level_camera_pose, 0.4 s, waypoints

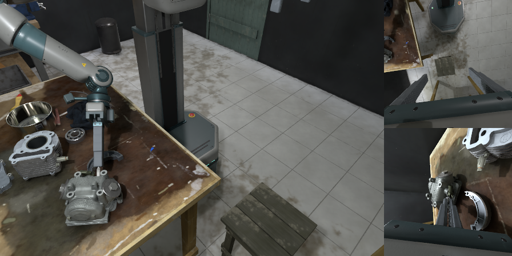R -270 562 475, 7 60 -79, -18 79 58, 4. L 257 178 688, 0 100 0, 76 0 65, 128. Camera 633, 0 67 75, 100 -1 0
R432640369507560421482579558004 L564545422500600500576500565128

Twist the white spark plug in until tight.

R432641368507560420573552545000
